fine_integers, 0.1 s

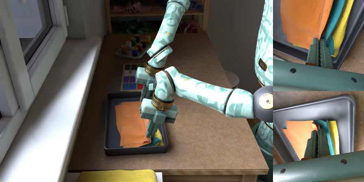R 546 -100 40, 29 0 -96, -96 0 -29, 2. L 543 110 39, 28 1 -96, -96 1 -28, 3. Base. Camera 619 885 715, -4 -84 -54, -100 6 -3
54616,-10008,4031,-20650,20664,-3044,229,54261,11045,3870,-20600,20744,-2860,260,0,0,0

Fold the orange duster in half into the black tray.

54654,-10005,3976,-20652,20672,-3043,2829,54236,10971,3915,-20598,20745,-2859,2760,-8,-17,-4
